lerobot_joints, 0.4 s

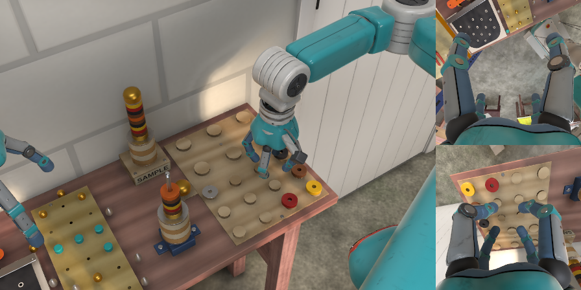R joints 69 52 -63 117 83 -94 63, 396 -178 122, 1 0 -100, 97 25 1, 45, tips 0 -29 123, 29 0 123, 0 29 123, -29 0 123. L joints 118 58 -93 75 -60 98 -50, 508 249 374, 0 0 -100, 0 -100 0, 126, tips 0 73 123, 73 0 123, 0 -73 123, -73 0 123. Torso joints 441. Camera 109 336 819, 42 -52 -74, -79 -61 -2
{"right_j1.pos": 69.5, "right_j2.pos": 52.0, "right_j3.pos": -62.5, "right_j4.pos": 117.1, "right_j5.pos": 83.3, "right_j6.pos": -93.5, "right_j7.pos": 63.1, "right_grip.pos": 35, "right_thumb_x.pos": 0.0, "right_thumb_y.pos": -29.3, "right_thumb_z.pos": 122.9, "right_index_x.pos": 29.0, "right_index_y.pos": 0.0, "right_index_z.pos": 123.4, "right_middle_x.pos": 0.0, "right_middle_y.pos": 28.7, "right_middle_z.pos": 123.2, "right_ring_x.pos": -29.3, "right_ring_y.pos": 0.0, "right_ring_z.pos": 123.4, "left_j1.pos": 118.0, "left_j2.pos": 58.0, "left_j3.pos": -93.4, "left_j4.pos": 75.3, "left_j5.pos": -59.8, "left_j6.pos": 97.8, "left_j7.pos": -49.8, "left_grip.pos": 100, "left_thumb_x.pos": 0.0, "left_thumb_y.pos": 72.7, "left_thumb_z.pos": 123.1, "left_index_x.pos": 72.8, "left_index_y.pos": 0.0, "left_index_z.pos": 123.1, "left_middle_x.pos": 0.0, "left_middle_y.pos": -72.8, "left_middle_z.pos": 123.1, "left_ring_x.pos": -72.8, "left_ring_y.pos": 0.0, "left_ring_z.pos": 123.1, "t1.pos": 440.5}

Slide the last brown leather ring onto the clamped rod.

{"right_j1.pos": 58.7, "right_j2.pos": 63.2, "right_j3.pos": -63.7, "right_j4.pos": 122.7, "right_j5.pos": 77.5, "right_j6.pos": -86.8, "right_j7.pos": 56.1, "right_grip.pos": 36, "right_thumb_x.pos": 0.0, "right_thumb_y.pos": -28.9, "right_thumb_z.pos": 122.6, "right_index_x.pos": 28.8, "right_index_y.pos": 0.0, "right_index_z.pos": 123.5, "right_middle_x.pos": 0.0, "right_middle_y.pos": 28.3, "right_middle_z.pos": 122.8, "right_ring_x.pos": -29.3, "right_ring_y.pos": 0.0, "right_ring_z.pos": 123.4, "left_j1.pos": 118.0, "left_j2.pos": 58.0, "left_j3.pos": -93.4, "left_j4.pos": 75.3, "left_j5.pos": -59.8, "left_j6.pos": 97.8, "left_j7.pos": -49.8, "left_grip.pos": 100, "left_thumb_x.pos": 0.0, "left_thumb_y.pos": 72.7, "left_thumb_z.pos": 123.1, "left_index_x.pos": 72.8, "left_index_y.pos": 0.0, "left_index_z.pos": 123.1, "left_middle_x.pos": 0.0, "left_middle_y.pos": -72.8, "left_middle_z.pos": 123.1, "left_ring_x.pos": -72.8, "left_ring_y.pos": 0.0, "left_ring_z.pos": 123.1, "t1.pos": 440.3}
